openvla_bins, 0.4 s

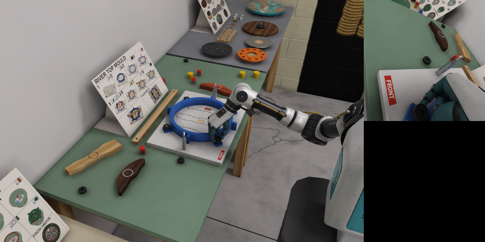R 152 73 1397, 0 79 61, -92 24 -30, 12, tips 14 27 125, 16 65 126, 7 45 70, -10 42 61, -21 41 56. Base. Camera 970, -1 -79 -61

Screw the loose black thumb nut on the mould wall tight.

128 128 128 128 128 128 51 123 113 131 128 143 130 128 128 128 128 128 128 128 128 128 128 128 128
